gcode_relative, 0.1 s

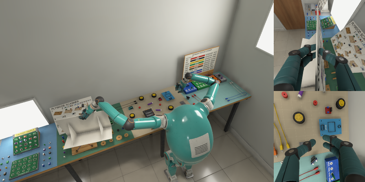R 456 -165 996, 25 30 -92, 97 -3 25, 18, tips 0 -18 145, 12 17 147, -12 17 147. L 288 850 1216, 15 77 -62, 98 -18 2, 0, tips 0 5 145, 12 -11 146, -12 -6 145. Base. Camera -808 644 2305, 73 -20 -66, -33 -94 -8

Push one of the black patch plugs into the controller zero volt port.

T1 G91 G1 X0.0 Y0.0 Z0.0 A0.0 B0.0 C0.0 S17.9
M100 (base) 1.1 4.0 0.0
